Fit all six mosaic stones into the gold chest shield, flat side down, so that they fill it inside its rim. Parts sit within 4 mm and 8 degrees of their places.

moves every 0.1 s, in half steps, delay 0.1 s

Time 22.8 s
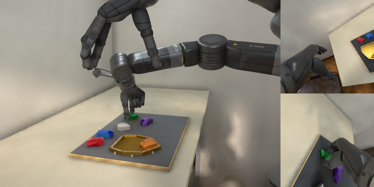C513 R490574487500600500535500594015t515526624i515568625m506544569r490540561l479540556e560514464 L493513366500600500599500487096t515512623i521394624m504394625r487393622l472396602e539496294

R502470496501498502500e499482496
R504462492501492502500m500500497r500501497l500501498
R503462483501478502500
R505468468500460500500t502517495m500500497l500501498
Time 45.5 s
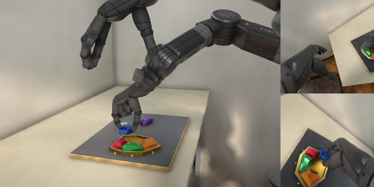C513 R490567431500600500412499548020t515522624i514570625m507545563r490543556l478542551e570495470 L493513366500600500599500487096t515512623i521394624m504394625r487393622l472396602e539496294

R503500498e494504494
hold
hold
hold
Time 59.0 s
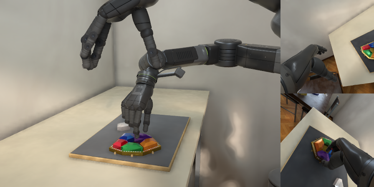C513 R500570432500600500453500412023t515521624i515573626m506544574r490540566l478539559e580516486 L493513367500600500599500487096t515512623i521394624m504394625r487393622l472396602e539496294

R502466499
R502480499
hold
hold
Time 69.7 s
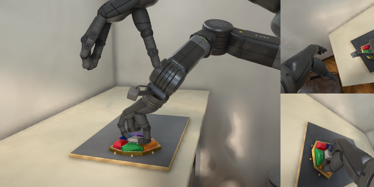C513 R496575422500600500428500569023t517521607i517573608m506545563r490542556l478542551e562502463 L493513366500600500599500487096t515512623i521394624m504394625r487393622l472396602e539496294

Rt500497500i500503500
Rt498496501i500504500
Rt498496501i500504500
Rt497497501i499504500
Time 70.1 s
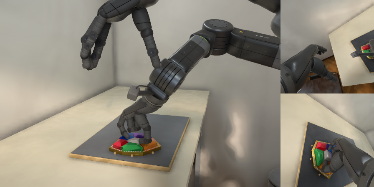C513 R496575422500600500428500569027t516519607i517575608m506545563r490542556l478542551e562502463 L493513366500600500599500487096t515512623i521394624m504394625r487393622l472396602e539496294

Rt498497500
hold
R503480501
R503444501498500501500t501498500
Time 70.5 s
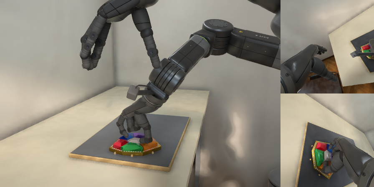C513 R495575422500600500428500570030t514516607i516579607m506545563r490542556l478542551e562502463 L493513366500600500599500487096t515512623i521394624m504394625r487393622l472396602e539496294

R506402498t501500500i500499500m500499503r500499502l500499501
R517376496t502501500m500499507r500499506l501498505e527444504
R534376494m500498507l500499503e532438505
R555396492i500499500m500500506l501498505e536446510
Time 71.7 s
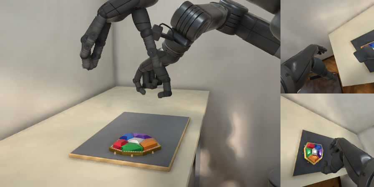C513 R508542420500600499428500570029t516516607i516577608m506543574r490540565l478540559e573486467 L493513366500600500599500487096t515512623i521394624m504394625r487393622l472396602e539496294

hold
hold
hold
hold
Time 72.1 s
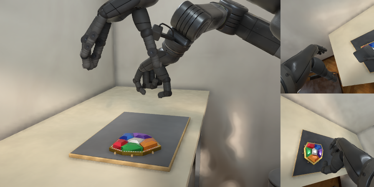C513 R508542420500600499428500570029t516516607i516577608m506543574r490540566l479539560e573486467 L493513366500600500599500487096t515512623i521394624m504394625r487393622l472396602e539496294

hold
hold
hold
hold
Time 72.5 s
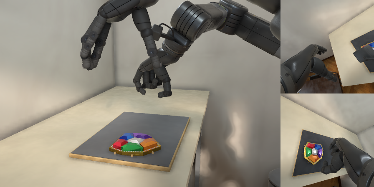C513 R508542420500600499428500570029t516516607i516577608m506543574r490540566l479539560e573486467 L493513366500600500599500487096t515512623i521394624m504394625r487393622l472396602e539496294

done
